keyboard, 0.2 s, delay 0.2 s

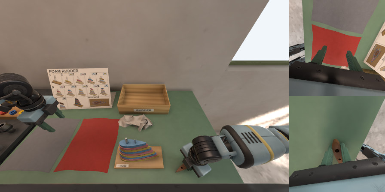R 210 571 115, -1 100 -1, 42 0 -91, 23. L -403 391 239, 1 100 1, 0 -1 100, 59. Base. Head 0 43. Camera 586, 0 68 73, 100 0 0

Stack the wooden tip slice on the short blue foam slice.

R> a1 r20 w2 q2 x1
